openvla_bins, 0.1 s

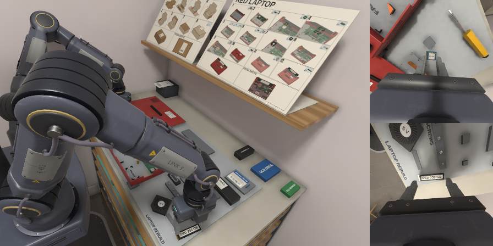R 16 293 590, -10 83 56, 89 -18 42, 75. L -338 -51 1065, -9 83 55, -98 -18 10, 25. Base. Camera 620, 10 -83 -55

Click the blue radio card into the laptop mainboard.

128 128 128 128 128 128 174 127 132 130 128 128 128 58 128 128 128
